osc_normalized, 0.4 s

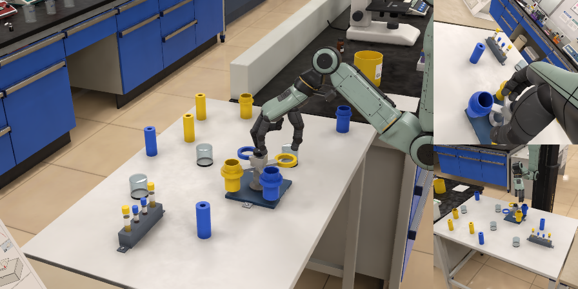R 398 190 996, 0 0 -100, 59 80 0, 65, tips 19 14 148, 31 98 150, 8 98 150, -13 48 78. Base. Camera -586 1250 1755, 68 -58 -46, -66 -75 -3

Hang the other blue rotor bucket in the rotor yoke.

[0.160, -0.550, -0.021, 0.005, 0.006, -0.386, -0.13, 0.000, 0.000, 0.000, 0.000, 0.000, 0.000, 0.000, 0.000, 0.000, 0.000, 0.000, 0.000, 0.000, 0.000, 0.000]
